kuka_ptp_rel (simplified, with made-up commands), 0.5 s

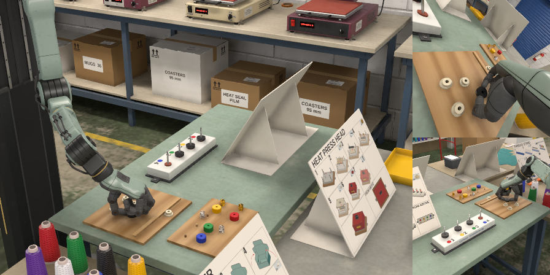R joints 32 8 81 35 -75 -71, 541 -142 8, 0 0 -100, 82 57 0, 14, tips 23 32 128, 24 79 130, 8 53 83, -13 48 74. Torso joints 836. Base. Camera 1587 -1248 988, -52 74 -43, 82 57 -2

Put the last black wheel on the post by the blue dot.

PTP_REL {A1 -3.90, A2 -4.32, A3 12.44, A4 -1.79, A5 -5.21, A6 7.26}
GRIP(11.8)
SET_thumb({thumb_x -0.1, thumb_y -1.7, thumb_z 1.1})
SET_index({index_x -0.5, index_y 1.1, index_z 0.9})
SET_middle({middle_x 0.0, middle_y 0.0, middle_z -1.1})
SET_ring({ring_x 0.0, ring_y 1.7, ring_z -2.3})
